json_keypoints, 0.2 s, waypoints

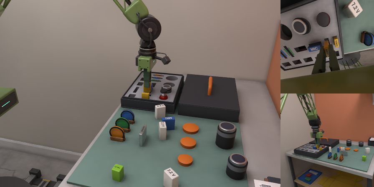R 802 218 910, -1 -1 -100, -10 -99 1, 11. Base. Camera 940 -691 1332, -16 88 -44, 98 18 -1
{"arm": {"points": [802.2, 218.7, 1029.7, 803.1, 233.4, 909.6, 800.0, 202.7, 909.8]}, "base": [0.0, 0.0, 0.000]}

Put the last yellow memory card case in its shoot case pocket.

{"arm": {"points": [802.1, 218.3, 1026.7, 802.6, 227.7, 906.6, 800.6, 207.8, 906.7]}}
